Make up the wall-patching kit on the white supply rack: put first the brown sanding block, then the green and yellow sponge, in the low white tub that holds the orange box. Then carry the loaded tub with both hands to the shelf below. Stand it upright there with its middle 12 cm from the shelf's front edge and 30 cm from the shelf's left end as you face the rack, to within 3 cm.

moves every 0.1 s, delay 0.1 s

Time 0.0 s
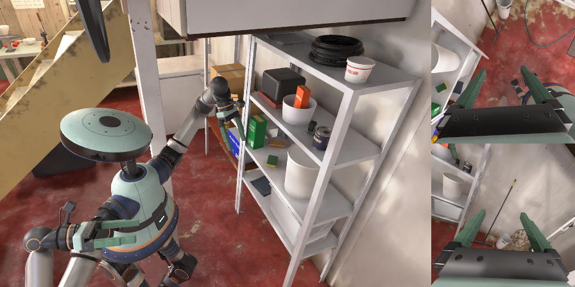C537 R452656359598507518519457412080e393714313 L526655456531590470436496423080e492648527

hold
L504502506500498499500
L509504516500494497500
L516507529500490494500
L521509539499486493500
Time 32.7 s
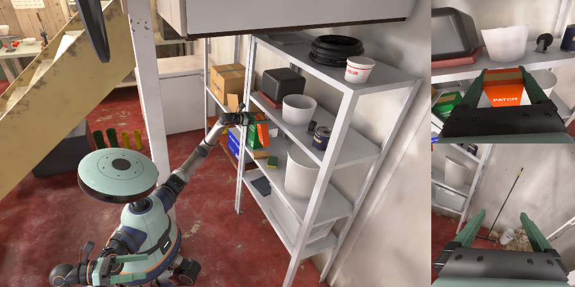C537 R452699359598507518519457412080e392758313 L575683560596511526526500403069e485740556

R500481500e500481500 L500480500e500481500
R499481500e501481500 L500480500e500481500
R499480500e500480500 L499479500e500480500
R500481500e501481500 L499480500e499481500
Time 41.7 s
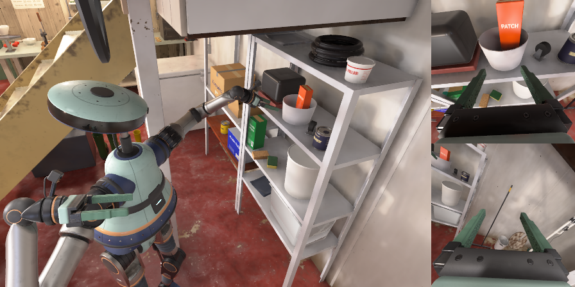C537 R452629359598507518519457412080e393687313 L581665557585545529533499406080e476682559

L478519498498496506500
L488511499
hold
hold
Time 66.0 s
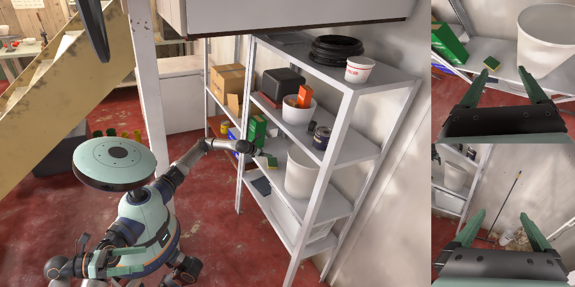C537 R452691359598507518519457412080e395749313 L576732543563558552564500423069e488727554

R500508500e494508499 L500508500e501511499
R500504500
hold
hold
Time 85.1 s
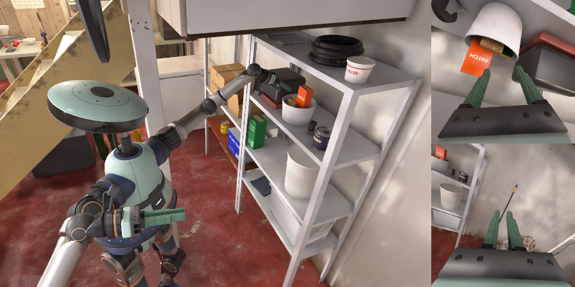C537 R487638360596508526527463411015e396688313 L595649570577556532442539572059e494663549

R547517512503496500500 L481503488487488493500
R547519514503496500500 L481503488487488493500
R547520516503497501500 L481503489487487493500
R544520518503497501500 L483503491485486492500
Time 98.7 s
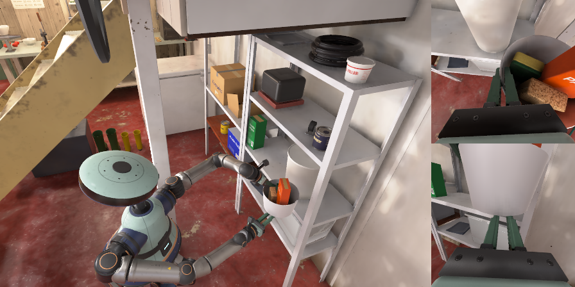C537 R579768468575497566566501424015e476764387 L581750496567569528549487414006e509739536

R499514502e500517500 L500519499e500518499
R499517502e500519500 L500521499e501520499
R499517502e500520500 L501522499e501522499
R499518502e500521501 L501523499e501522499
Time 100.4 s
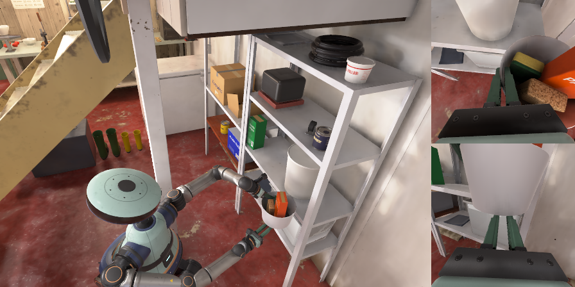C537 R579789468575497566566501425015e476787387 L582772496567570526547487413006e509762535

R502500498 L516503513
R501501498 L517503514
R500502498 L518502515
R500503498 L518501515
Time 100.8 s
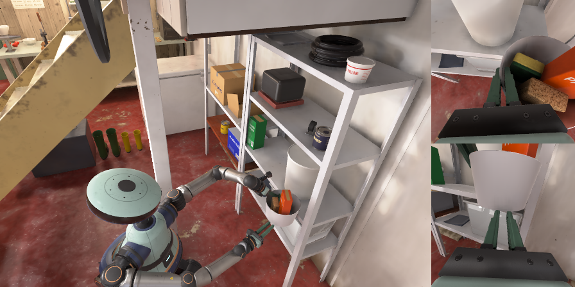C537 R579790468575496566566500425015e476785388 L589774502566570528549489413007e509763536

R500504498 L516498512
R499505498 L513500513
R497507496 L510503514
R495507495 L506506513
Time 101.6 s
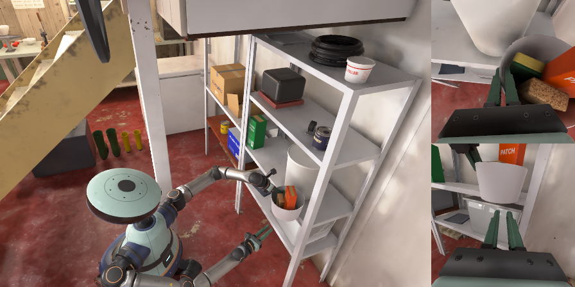C537 R578793466575496566566500425015e475790384 L597776511568568528548487413006e508765538

R499500499 L495502510
R498500498499500501500 L490502519500498502500
R497500498499501501500 L487502523
R496500498499501501500 L487502523
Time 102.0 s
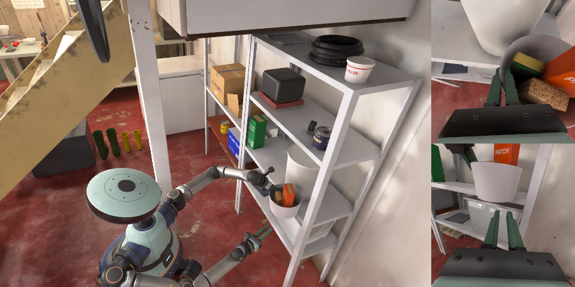C537 R577793465575497566566500425015e475791383 L595776515568568529549488414006e505766540

R494500498499500502500 L486502524500499502500
R493498495499501502500 L486501524500498502500
R491497491498501502500 L485501525500498502500
R489496489498502503500 L485501526500498502500
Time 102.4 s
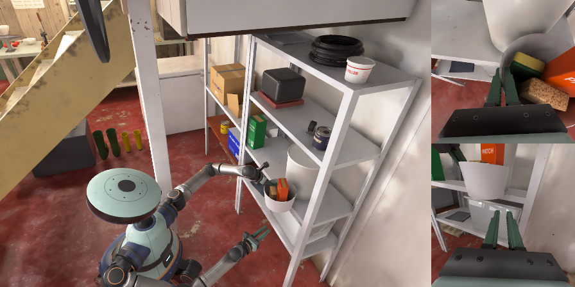C537 R574792463576500565565501424015e472800382 L588777527566568530551488415006e498767547

R488495489498502503500 L487501525500498502500
R487496488498502504500 L488502527
R487496488498502504500 L489502528500498501500
R487495488498502504500 L490501528500497501500
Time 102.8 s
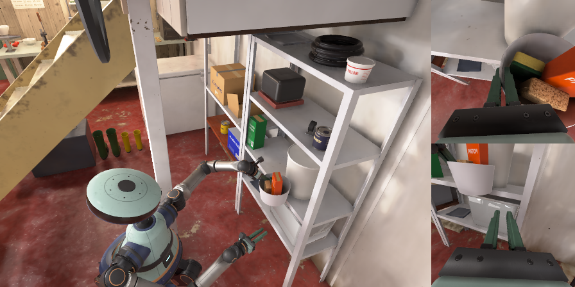C537 R569791458577506563563501422015e467809380 L583777536566569531552488416006e490769553

R486495488497501504500 L492501528500497502500
R486496487497501504500 L494501529500497502500
R487495488498502503500 L495501527501497501500
R489496490498502503500 L496501522501497501500
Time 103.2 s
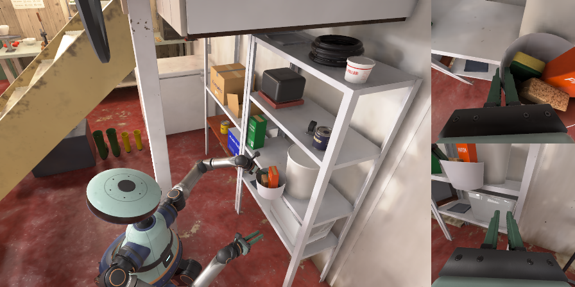C537 R562788452579513560561501421015e465812376 L579777550565569533555488418006e484770556

R493498494 L497501514
hold
hold
hold
R495498496499501501500 L499500512500498502500
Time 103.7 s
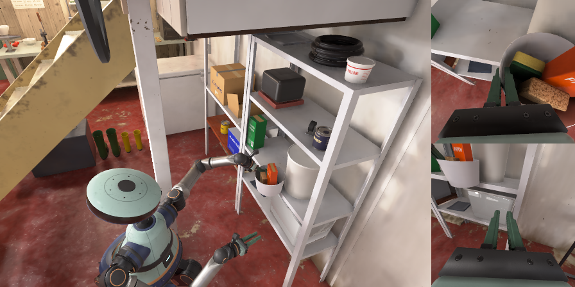C537 R560787449579516559560501420015e464813375 L578777555564569534557488419006e481770557

R489496490498501503500 L499500523500496502500
R485495486497502504500 L500500531500494501500
R484494485497502504500 L501500533501494501500
R484495486497502505500 L504500535501493501500
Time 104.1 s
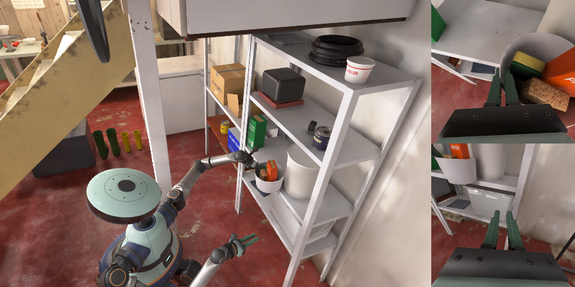C537 R556786446580520557558501419015e463814372 L578776563562569537560488421006e481770558

R485495486497502505500 L507500535501492501500
R485495486497502504500 L511500534501492501500
R485494486497502504500 L513500534502491500500
R486495486497502505500 L514501531502490500500
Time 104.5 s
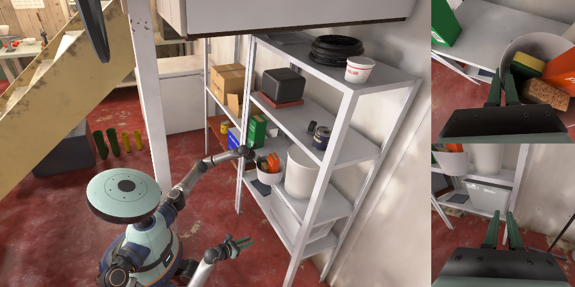C537 R548784439580528553555501417015e463813367 L581776578557570542568487428006e484770556

R486495487497501504500 L515501531503489500500
R486496487497502504500 L516501530503489500500
R487496488498502504500 L517501529504489499500e521491483
R488496489498502504500 L517502526505490498500e522490482
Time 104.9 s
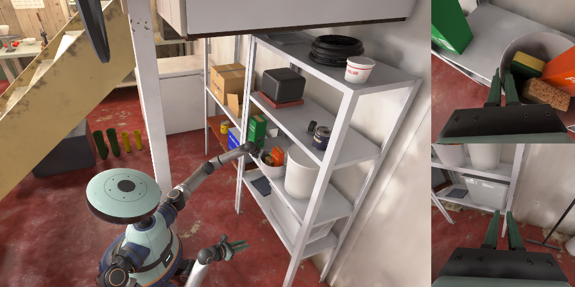C537 R542782433579535550553500415015e463811363 L587775590550571550578487439006e495767550

R489497489497501504500 L517502525506490498500e522489478
R490497490498501503500 L516502523507490498500
R492496492498501503500 L514502520507491497500
R495499496 L509502513
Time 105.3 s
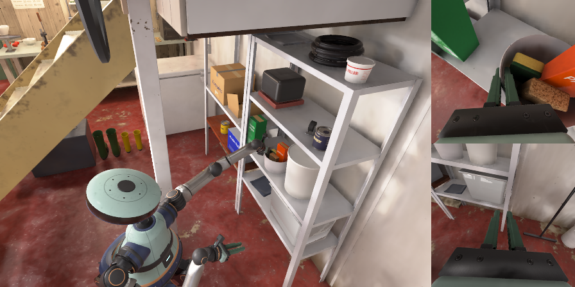C537 R536780428579540547551500414015e463809360 L593775599543570557586488450006e506760539

hold
hold
hold
hold
hold
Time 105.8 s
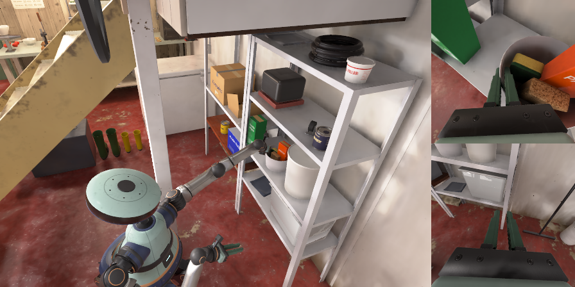C537 R535779427578542546551500414015e463808359 L594775601542568560587487453006e509757534

R502500502
hold
hold
R501501500
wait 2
L505502506
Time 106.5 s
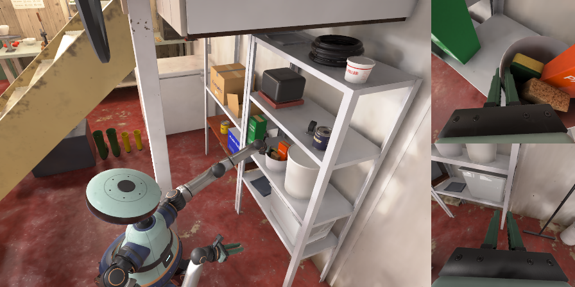C537 R535779427578542546551500414015e463808359 L594775601542568560587487453006e509757534

L505501507
L505500507
L504500505
hold
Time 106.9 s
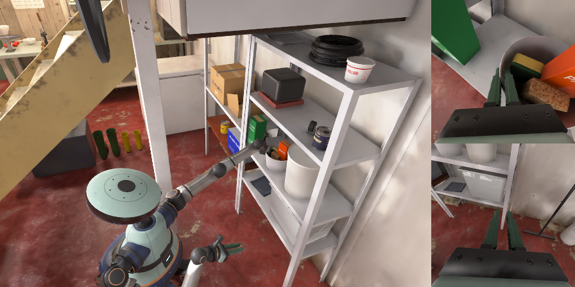C537 R535779427578542546551500414015e463808359 L595775601542568560587487453006e511755532

hold
L500501500500500500500
hold
hold
hold
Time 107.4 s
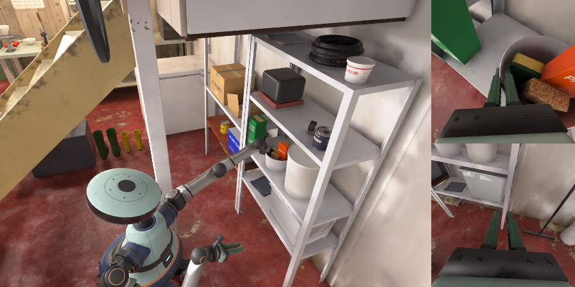C537 R535779427578542546551500414015e463808359 L594775601541569560588488454006e510755532

L502500501501500500517
hold
L504499500501501499500
L502499500
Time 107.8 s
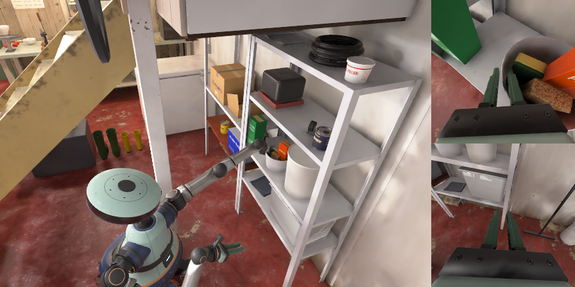C537 R535779427578543546551500414015e463808359 L594775602541569560588488454021e511754531

hold
hold
hold
hold
L500489498503499499500
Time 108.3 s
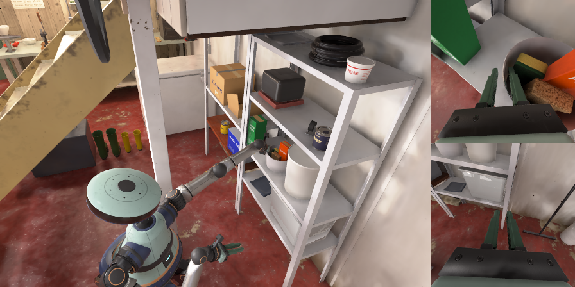C537 R535779427578542546551500414015e463808359 L595775602542568560588488453023e511755531

L498480495
L495475491
L493474489
L491474488501500500500
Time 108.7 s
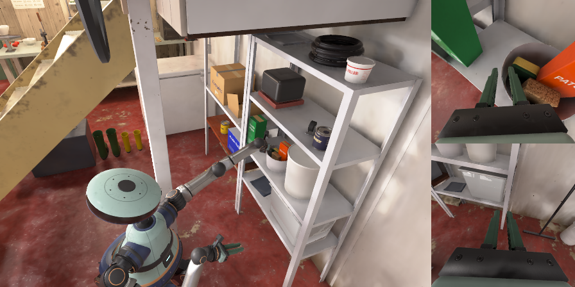C537 R535779427578542546551500414015e463808359 L594768600542566562588488454023e509755534

L489475485501501500500
L486481481502504500500
L485487478503507500500
L483491476503508500500
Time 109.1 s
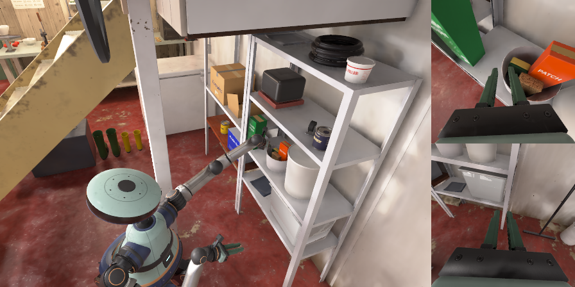C537 R535779427578542546551500414015e463808359 L590758594543565562587489452023e504756539

L480490469503510500500
L475488463504512500500
L473487460505513501500
L472487458505513501500
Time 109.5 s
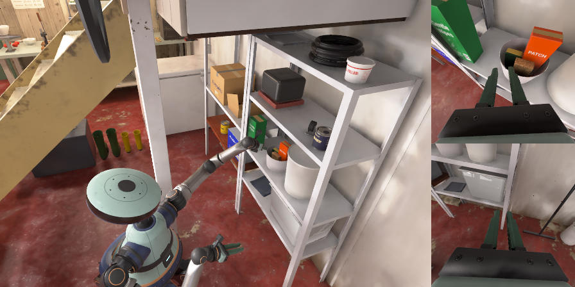C537 R535779427578543546551500414015e463808359 L580752580553561559578492438023e495763549

L473487458505513500500
L474487460505513500500
L479490468504511501500
L485493477502508501500
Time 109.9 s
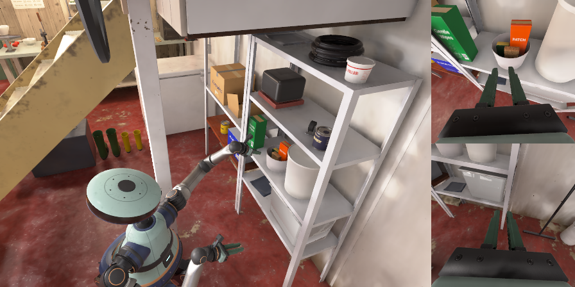C537 R535779427578543546551500414015e463808359 L568746562564555553564498424023e488767554

L493496487501504501500
L498498495
L500500499500501500500
L500500500
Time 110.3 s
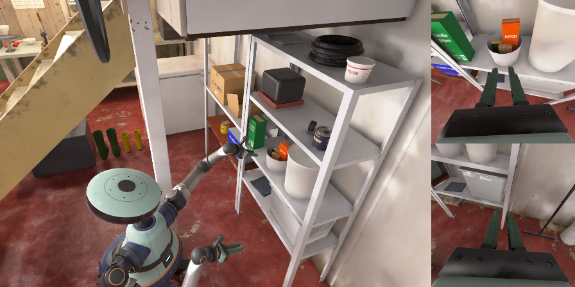C537 R535779427578543546551500414015e463808359 L564744555567555550559501419023e488767554

hold
hold
hold
hold
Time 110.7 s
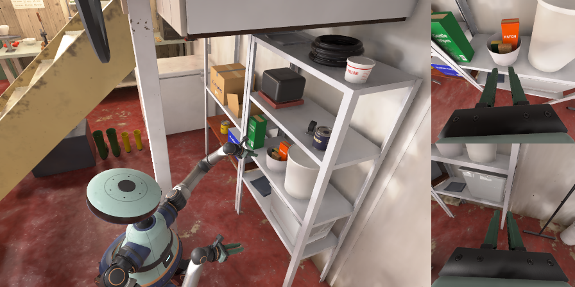C537 R535779427578542546551500414015e463808359 L564744555568555549558501419023e488767554

hold
hold
hold
hold
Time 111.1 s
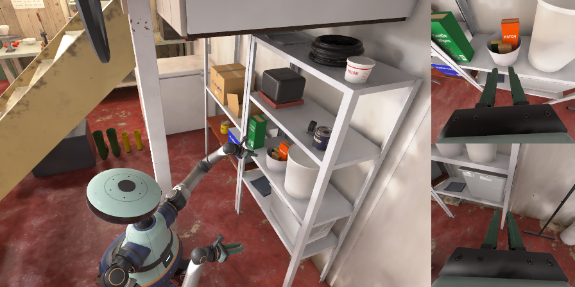C537 R535779427578543546551500414015e463808359 L564744555568555549558501419023e488767554

hold
hold
hold
hold
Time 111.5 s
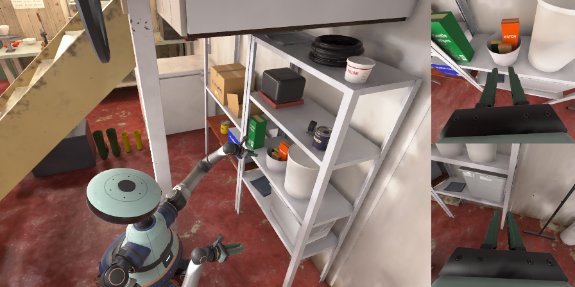C537 R535779427578543546551500414015e463808359 L564744555568555549558501419023e488767554

done
